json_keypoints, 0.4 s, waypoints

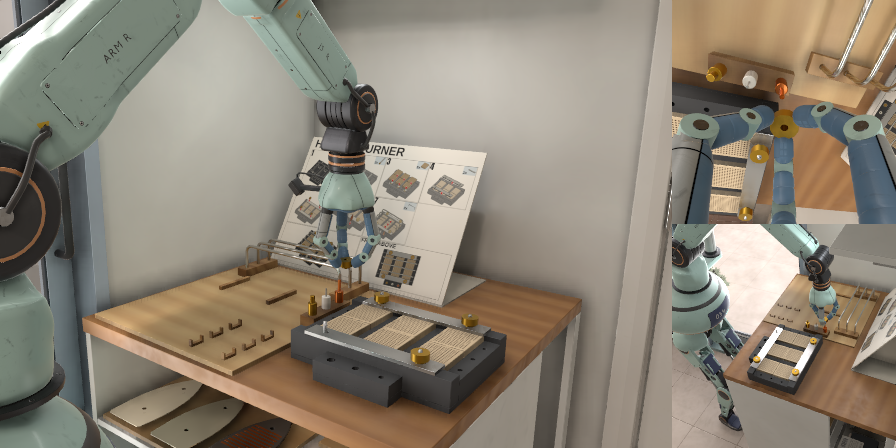R 557 11 105, 4 2 -100, 97 -26 4, 20, tips 0 -18 145, 15 8 145, -16 9 145. Base. Camera -246 -577 405, 77 59 -24, 61 -79 2
{"arm": {"points": [551.8, 8.2, 225.1, 537.7, 16.0, 104.5, 576.1, 5.7, 106.0], "thumb": [0.0, -18.2, 144.7], "index": [15.2, 8.4, 145.0], "middle": [-15.9, 8.8, 145.0]}, "base": [0.0, 0.0, 0.000]}

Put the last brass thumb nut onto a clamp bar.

{"arm": {"points": [521.2, -6.8, 226.2, 512.9, -9.8, 105.9, 536.1, -2.0, 106.6], "thumb": [0.0, -13.6, 143.1], "index": [6.3, 4.8, 141.1], "middle": [-7.7, 5.5, 141.5]}, "base": [0.1, 0.0, 0.000]}
